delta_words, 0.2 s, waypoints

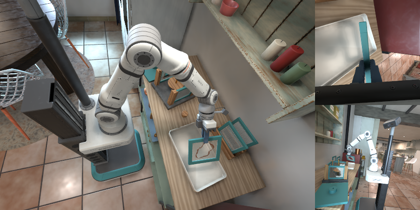R 323 666 212, 15 75 -64, 5 -65 -76, 11. Base. Camera 880, 11 86 51, 99 -13 0

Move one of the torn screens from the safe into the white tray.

R right 21 down 29 near 41 tipnear 5 ccw 8 tipleft 2 close 11 B500500500
